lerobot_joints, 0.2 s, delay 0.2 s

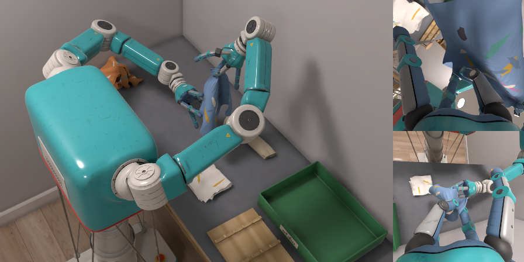R joints 97 23 -46 56 -62 111 -156, 445 -9 409, -45 35 -82, 70 71 -9, 0, tips 0 -3 124, 76 0 122, 0 5 127, -85 0 118. L joints 56 53 -72 107 -12 25 -14, 412 21 212, 0 -99 -12, 100 0 0, 0, tips 0 7 126, 94 0 110, 0 -6 127, -92 0 112. Torso joints 437. Base. Camera -270 -937 1484, 37 53 -76, 83 -55 2
{"right_j1.pos": 96.7, "right_j2.pos": 23.1, "right_j3.pos": -46.3, "right_j4.pos": 56.3, "right_j5.pos": -62.5, "right_j6.pos": 111.5, "right_j7.pos": -156.2, "right_grip.pos": 0, "right_thumb_x.pos": 0.0, "right_thumb_y.pos": -3.5, "right_thumb_z.pos": 123.8, "right_index_x.pos": 75.6, "right_index_y.pos": 0.0, "right_index_z.pos": 121.7, "right_middle_x.pos": 0.0, "right_middle_y.pos": 5.2, "right_middle_z.pos": 127.5, "right_ring_x.pos": -84.6, "right_ring_y.pos": 0.0, "right_ring_z.pos": 117.8, "left_j1.pos": 56.1, "left_j2.pos": 53.2, "left_j3.pos": -72.1, "left_j4.pos": 106.8, "left_j5.pos": -11.5, "left_j6.pos": 24.6, "left_j7.pos": -13.6, "left_grip.pos": 0, "left_thumb_x.pos": 0.0, "left_thumb_y.pos": 6.9, "left_thumb_z.pos": 125.6, "left_index_x.pos": 94.4, "left_index_y.pos": 0.0, "left_index_z.pos": 110.2, "left_middle_x.pos": 0.0, "left_middle_y.pos": -5.6, "left_middle_z.pos": 127.5, "left_ring_x.pos": -92.4, "left_ring_y.pos": 0.0, "left_ring_z.pos": 111.9, "t1.pos": 437.0, "forward.pos": 0.0, "left.pos": 0.0, "turn_left.pos": 0.0}

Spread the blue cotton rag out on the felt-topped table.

{"right_j1.pos": 96.7, "right_j2.pos": 23.1, "right_j3.pos": -46.3, "right_j4.pos": 56.3, "right_j5.pos": -62.5, "right_j6.pos": 111.5, "right_j7.pos": -156.2, "right_grip.pos": 0, "right_thumb_x.pos": 0.0, "right_thumb_y.pos": 15.7, "right_thumb_z.pos": 110.8, "right_index_x.pos": 75.7, "right_index_y.pos": 0.0, "right_index_z.pos": 121.6, "right_middle_x.pos": 0.0, "right_middle_y.pos": -28.9, "right_middle_z.pos": 105.1, "right_ring_x.pos": -85.4, "right_ring_y.pos": 0.0, "right_ring_z.pos": 117.3, "left_j1.pos": 56.1, "left_j2.pos": 53.2, "left_j3.pos": -72.1, "left_j4.pos": 106.8, "left_j5.pos": -11.5, "left_j6.pos": 24.6, "left_j7.pos": -13.6, "left_grip.pos": 0, "left_thumb_x.pos": 0.0, "left_thumb_y.pos": -16.1, "left_thumb_z.pos": 110.6, "left_index_x.pos": 86.3, "left_index_y.pos": 0.0, "left_index_z.pos": 116.9, "left_middle_x.pos": 0.0, "left_middle_y.pos": 29.4, "left_middle_z.pos": 104.5, "left_ring_x.pos": -85.8, "left_ring_y.pos": 0.0, "left_ring_z.pos": 116.3, "t1.pos": 437.0, "forward.pos": 0.2, "left.pos": 0.0, "turn_left.pos": 0.0}
